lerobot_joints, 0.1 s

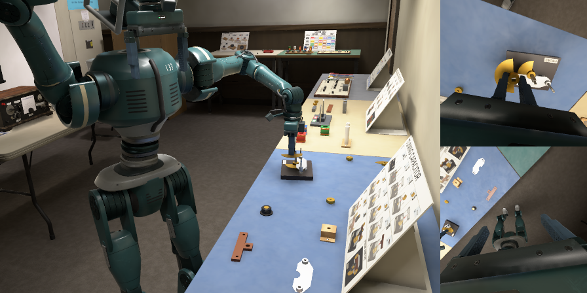R joints 152 27 -121 89 -38 97 -131, 393 -137 510, 0 0 -100, 0 -100 0, 110. L joints 90 111 -110 119 -99 72 42, 243 494 111, 1 -1 -100, -54 84 -2, 23. Torso joints 493. Base. Camera 1123 -587 631, -72 60 -34, 65 76 -4
{"right_j1.pos": 152.1, "right_j2.pos": 27.0, "right_j3.pos": -120.8, "right_j4.pos": 88.5, "right_j5.pos": -37.7, "right_j6.pos": 97.1, "right_j7.pos": -130.6, "right_grip.pos": 100, "left_j1.pos": 89.6, "left_j2.pos": 111.1, "left_j3.pos": -109.6, "left_j4.pos": 119.2, "left_j5.pos": -99.3, "left_j6.pos": 71.9, "left_j7.pos": 42.5, "left_grip.pos": 21, "t1.pos": 493.4, "forward.pos": 0.0, "left.pos": 0.0, "turn_left.pos": 0.0}

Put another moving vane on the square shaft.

{"right_j1.pos": 152.1, "right_j2.pos": 27.0, "right_j3.pos": -120.8, "right_j4.pos": 88.6, "right_j5.pos": -37.7, "right_j6.pos": 97.1, "right_j7.pos": -130.6, "right_grip.pos": 100, "left_j1.pos": 88.0, "left_j2.pos": 116.1, "left_j3.pos": -107.9, "left_j4.pos": 117.4, "left_j5.pos": -98.3, "left_j6.pos": 71.6, "left_j7.pos": 29.6, "left_grip.pos": 0, "t1.pos": 493.4, "forward.pos": -0.1, "left.pos": 0.0, "turn_left.pos": 0.0}
